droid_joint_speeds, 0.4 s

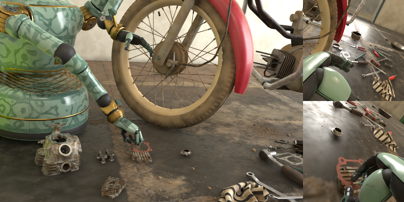R joints 70 -14 31 50 32 28 -43, 451 54 35, 3 24 -97, 100 4 4, 6, tips 14 25 91, 15 50 93, 5 37 58. L joints 144 20 38 144 38 72 41, 420 97 376, 71 -55 -44, -55 -82 15, 81, tips 13 10 103, 18 -89 104, 3 -89 105. Torso joints 17. Camera 1200 -995 576, -53 81 -28, 82 56 7

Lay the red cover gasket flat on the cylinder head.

[0.06, 0.02, 0.03, 0.09, 0.00, 0.03, 0.00, 0.96, 0.000, 0.000, 0.000, 0.000, 0.000, 0.000, 0.000, 0.000, 0.000, 0.00, 0.00, 0.00, 0.00, 0.00, 0.00, 0.00, 0.00, 0.000, 0.000, 0.000, 0.000, 0.000, 0.000, 0.000, 0.000, 0.000, 0.001]
